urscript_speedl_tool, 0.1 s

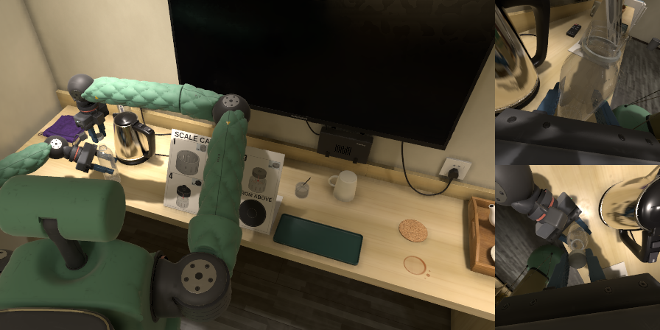R -533 960 1112, 0 100 0, 50 0 87, 29. L -520 1109 1113, 88 47 2, 2 0 -100, 53. Base. Camera 1205, 0 70 71, 100 0 0

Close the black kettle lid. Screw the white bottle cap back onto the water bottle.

speedl(in_tool([0.000, 0.000, 0.000, 0.00, 0.00, 0.00]), a=5) # right
rq_move(254) # right
speedl(in_tool([0.000, 0.000, 0.000, 0.00, 0.00, 0.00]), a=5) # left
rq_move(143) # left
set_base([0.000, 0.000, 0.00])
